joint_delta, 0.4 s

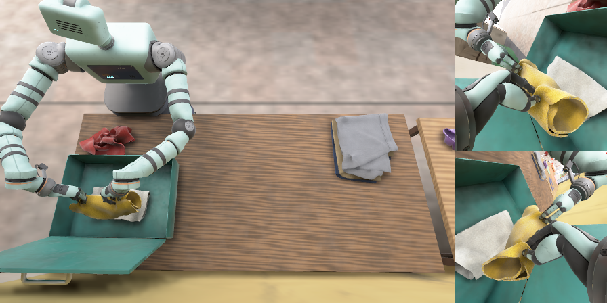R joints 90 44 -53 69 121 -80 -32, 651 -81 210, 30 0 -95, 1 100 0, 3, tips 13 34 102, 17 50 105, 5 49 105. L joints 83 33 -32 68 109 -96 -26, 650 60 210, 31 0 -95, 1 100 0, 1, tips 17 -36 103, 18 -51 106, 1 -47 105. Torso joints 183. Base. Camera 778 485 1135, -33 -1 -94, -1 100 -1

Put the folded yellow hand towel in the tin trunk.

R473455502425494506442497t504527485i500478489m499490495 L485465498423479523434499t501473484i498525488m503512494 B500500500
